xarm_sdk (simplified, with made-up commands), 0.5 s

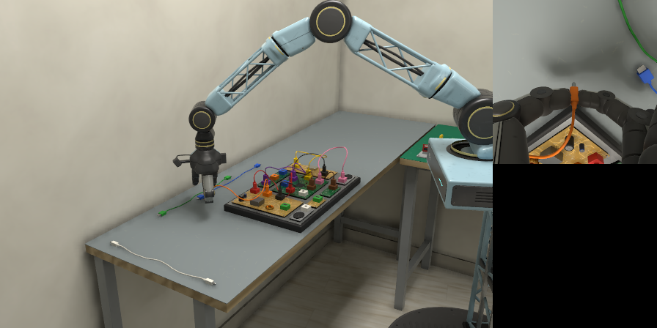R 862 37 50, 0 0 -100, 35 -93 0, 4, tips 0 -16 157, 30 123 158, 0 12 160, -30 114 166. Base. Camera 443 1474 739, 18 -92 -36, -98 -19 -3
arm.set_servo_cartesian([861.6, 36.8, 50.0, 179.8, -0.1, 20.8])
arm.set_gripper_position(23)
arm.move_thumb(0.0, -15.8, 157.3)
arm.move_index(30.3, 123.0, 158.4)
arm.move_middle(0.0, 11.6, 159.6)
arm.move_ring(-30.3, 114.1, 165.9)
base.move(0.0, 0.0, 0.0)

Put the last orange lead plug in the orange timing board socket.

arm.set_servo_cartesian([822.6, -9.1, 107.7, 179.6, 6.0, 3.8])
arm.set_gripper_position(0)
arm.move_thumb(0.0, 5.8, 142.5)
arm.move_index(30.3, 127.4, 154.0)
arm.move_middle(0.0, -21.5, 133.6)
arm.move_ring(-30.3, 117.5, 163.2)
